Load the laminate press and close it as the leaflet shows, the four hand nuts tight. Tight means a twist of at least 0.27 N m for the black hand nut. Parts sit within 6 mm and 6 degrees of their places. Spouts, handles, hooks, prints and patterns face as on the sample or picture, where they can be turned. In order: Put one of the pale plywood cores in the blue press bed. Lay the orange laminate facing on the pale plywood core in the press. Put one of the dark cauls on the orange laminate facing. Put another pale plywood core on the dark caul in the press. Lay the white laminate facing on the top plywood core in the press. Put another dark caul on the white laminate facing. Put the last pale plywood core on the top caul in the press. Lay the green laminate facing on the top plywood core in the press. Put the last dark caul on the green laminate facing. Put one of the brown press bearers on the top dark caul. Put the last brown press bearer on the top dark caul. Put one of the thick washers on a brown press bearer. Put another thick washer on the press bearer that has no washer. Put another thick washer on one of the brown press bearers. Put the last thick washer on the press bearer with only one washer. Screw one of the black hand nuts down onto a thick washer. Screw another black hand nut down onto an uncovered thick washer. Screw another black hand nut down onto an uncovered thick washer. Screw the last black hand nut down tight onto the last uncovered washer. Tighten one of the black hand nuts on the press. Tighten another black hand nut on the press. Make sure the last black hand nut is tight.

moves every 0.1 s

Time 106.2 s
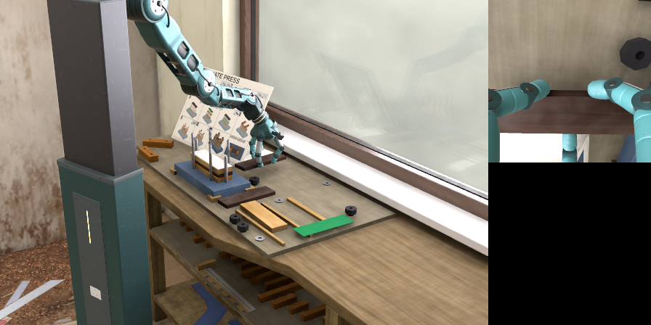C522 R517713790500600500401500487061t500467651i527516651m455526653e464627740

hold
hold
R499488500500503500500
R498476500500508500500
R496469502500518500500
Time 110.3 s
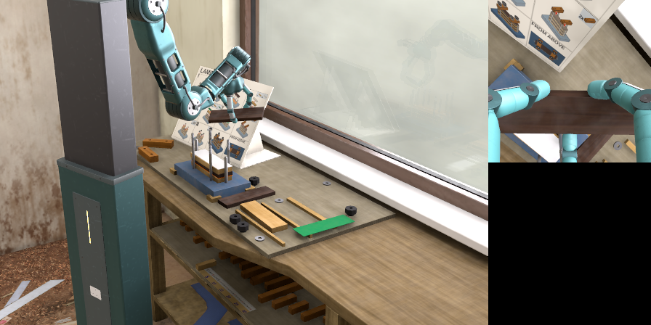C522 R493667796518594529572507431061t500467651i527515651m455526653e454639722

R493494499489526515500
R492494498488527514500
R491494497488528512500
R488494494490529509500
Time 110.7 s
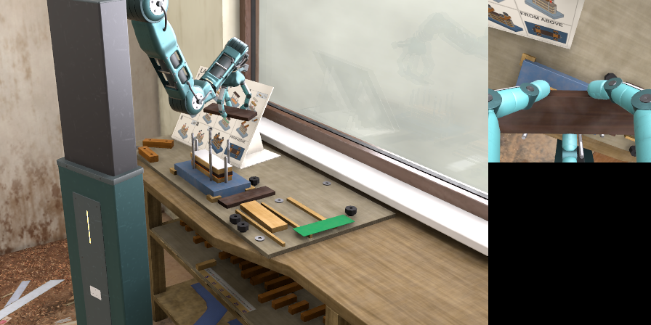C522 R489665795505600507538505407061t500467651i527515651m455526653e455637727

R484494490493529506500
R476495479496522504500
R469497469499512501500
R472503466500505500500
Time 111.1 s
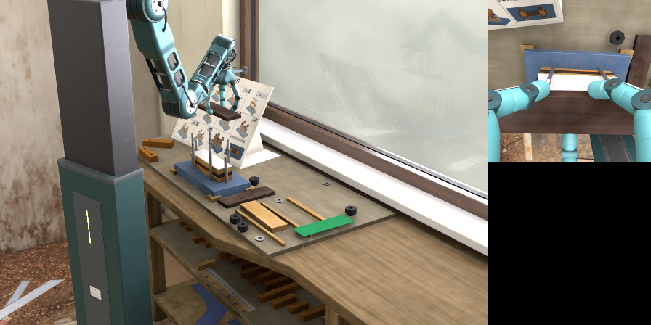C522 R479663787501600500507500400061t500467651i527515651m455526653e449640722

R480508471
R490511482
R496510492
R499506497
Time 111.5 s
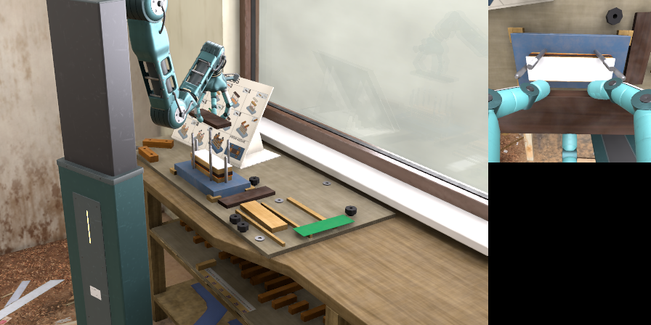C522 R474667778501600500505500400061t500467651i527515651m455526653e443643714

hold
R500500500
hold
R500500500
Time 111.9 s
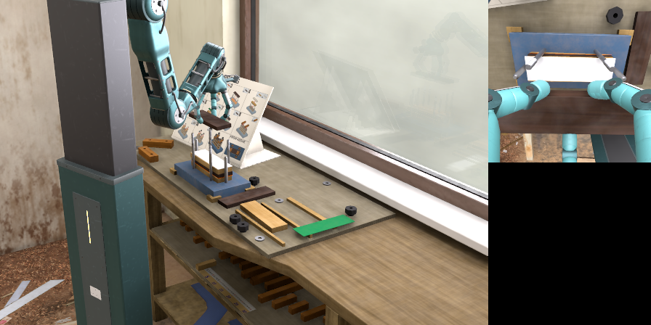C522 R474668778501600500505500400061t500467651i527515651m455526653e442644713

R500505500e501505501
R500513500e501513501
R500520500e501520501
R500521500e501522501
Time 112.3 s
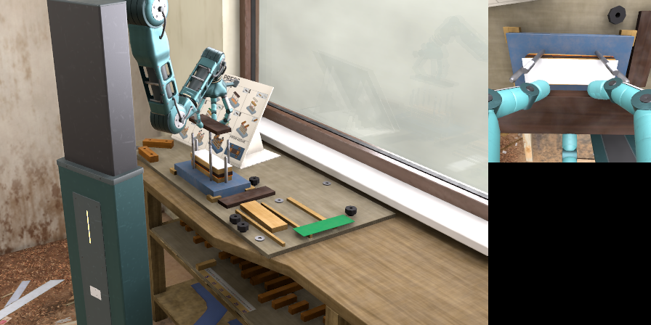C522 R474673778501600500505500400061t500467651i527515651m455526653e442648713

R500517500e501519501
R500509500e501510501
hold
hold
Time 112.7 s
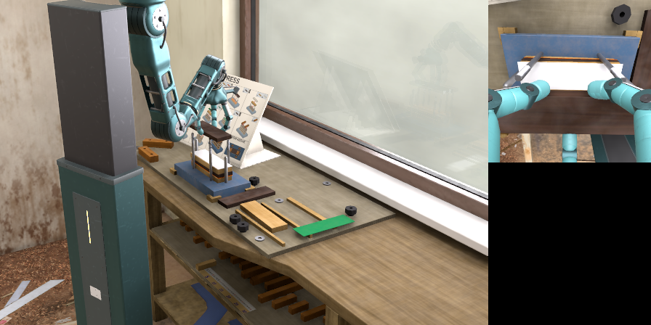C522 R474678778501600500505500400061t500467651i527515651m455526653e443654713

hold
hold
R501503499500501501500
R501506498500502501500
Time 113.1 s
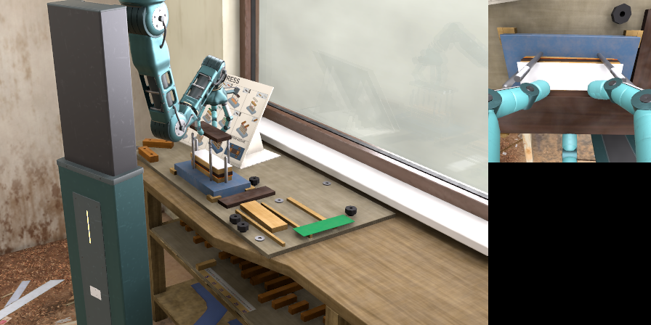C522 R474679778500600500505500400061t500467651i527515651m455526653e442654713

R501507498
R500507499
R500508500
R500512500
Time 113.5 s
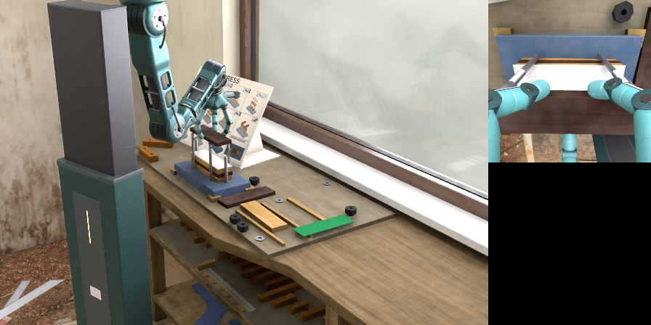C522 R474682778500600500504500400061t500467651i527515651m455526653e442654712

R500523500
R500533499
R500538499
R500536500
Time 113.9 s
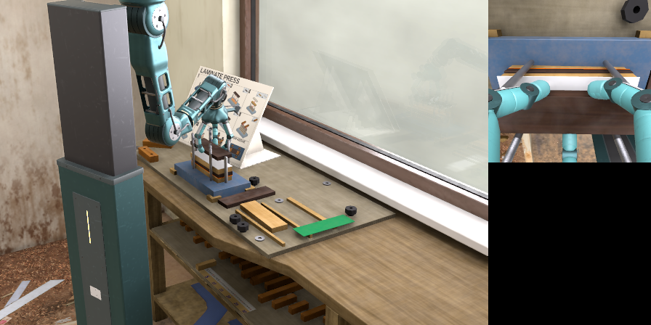C522 R474696777500600500504500400061t500467651i527515651m455526653e439655708

R499526500
R499515500
R500506500
hold
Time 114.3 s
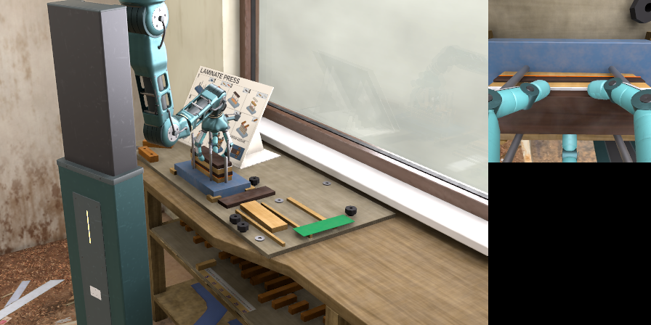C522 R474702778500600500504500400061t500467651i527515651m455526653e438655706

hold
Rt500503499
Rt500498500i498499499m512493498
Rt500487502i510506502m505497500
Rt500481502i518511502m499500500
Rt500481501i519511501
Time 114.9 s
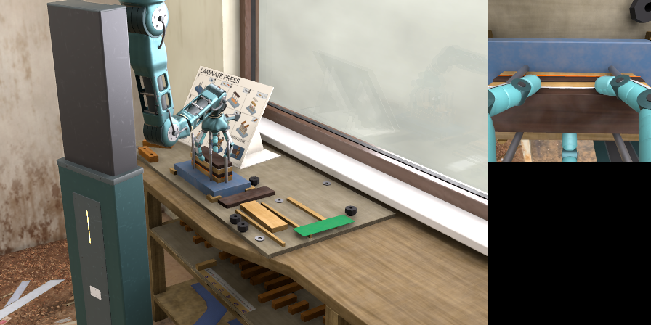C522 R474702777500600500504500400079t500453652i538522653m455526652e438655706

Ri515508500m498501500
Rt500496500i506503499
Ri501501500
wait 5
R500499500
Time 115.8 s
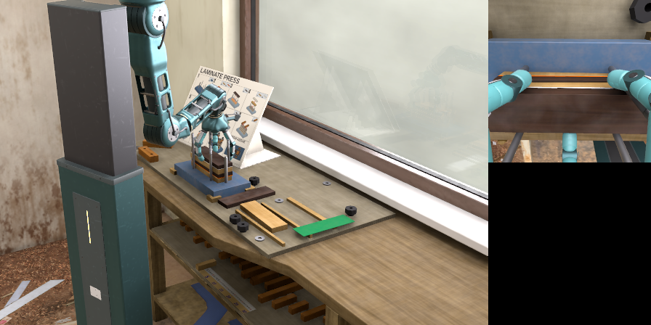C522 R474702778500600500504500400091t500446652i547527653m454527652e438655706

hold
R500495500
R500489500
R500475500
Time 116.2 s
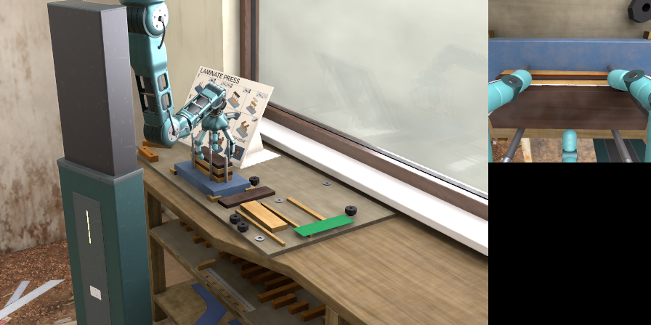C522 R474700777500600500504500400091t500446652i547527653m454527652e438655706

R500461500
R500454500
R502455498t500503500i498499500m502499500
R510463484i497498500m503498500
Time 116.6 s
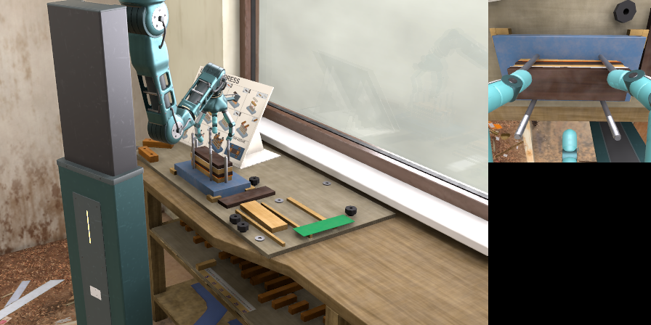C522 R474682777500600501504501400090t500446652i546527653m454527652e441654711

R519475468499501500500t500507499i492495499m508495499
R525487457t500501500i499500500m501500500
R527495453t500505500i494497500m506497500
R527501452499501500500t500499500i502501500m498501500
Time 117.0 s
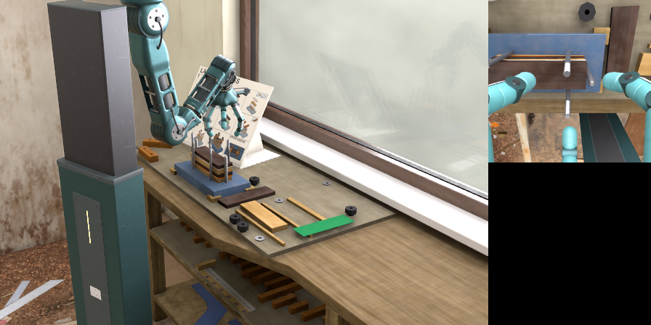C522 R484675761500600500503500400081t500451652i542524652m458524652e443654707

R527504453t500499500
R526508454499501500500t500498500
R526511454
R527513454500501500500
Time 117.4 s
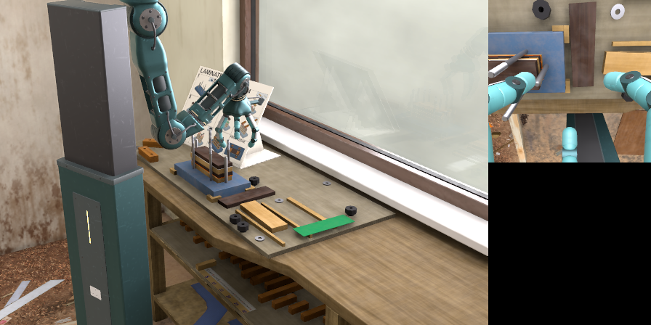C522 R495678741500600500501500400083t500450652i543525652m457525652e443655702

R527515455
R526518456499501499500
R525522457
R523526459499501500500
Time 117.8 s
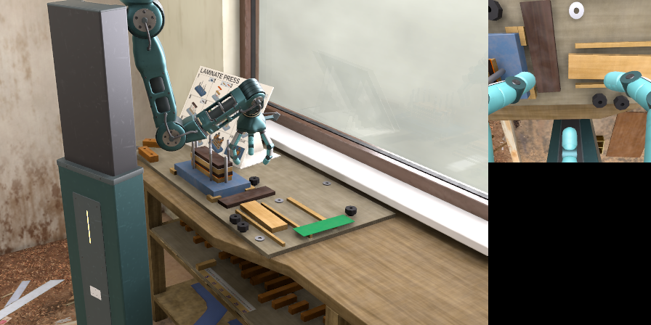C522 R506685722500600500500500400083t500450652i543525652m457525652e446655698

R522530462499501500500
R521536465
R517539470
R511537480
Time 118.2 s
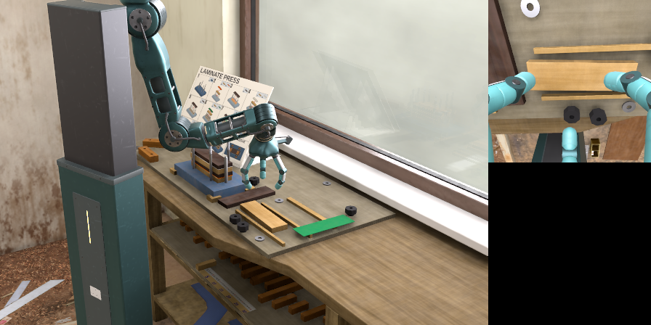C522 R514700707499600500499500400083t500450652i543525652m457525652e450654695

R507531489
R503523495
R500515498
R499507500
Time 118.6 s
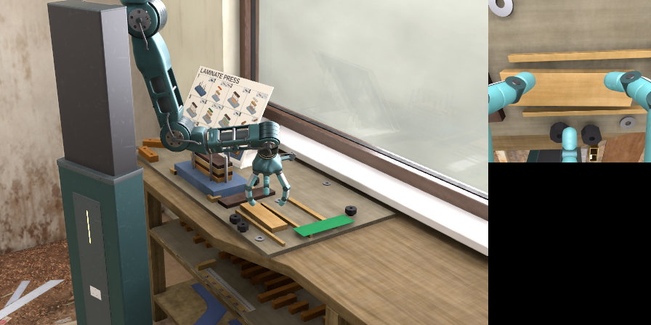C522 R516711704500600500499500400083t500450652i543525652m457525652e451654694

R500502500500501500500
R500500500
hold
Rt500503500i498499500m502499500
Rt500502500i497498500m503498500
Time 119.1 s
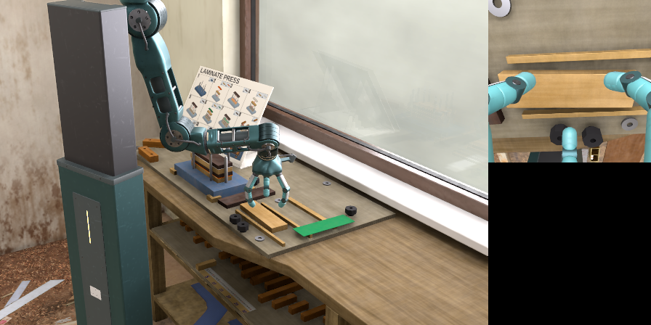C522 R516711704500600500499500400081t500451652i543525652m458524652e451654695

Rt500506499i492495499m508496499
Rt500503500i497498500m502499500
Rt500505500i495497500m505497500
Rt500500501i502501501m499501501
R500501500
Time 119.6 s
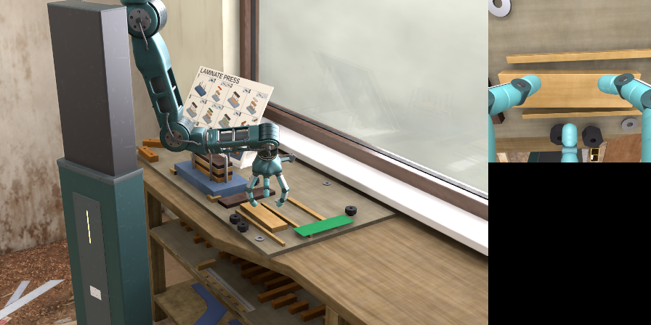C522 R516711704500600500499500400071t500456652i538522652m462522652e451654695

R500506500
R501512500t500499500
R501514501
R501514501500500499500
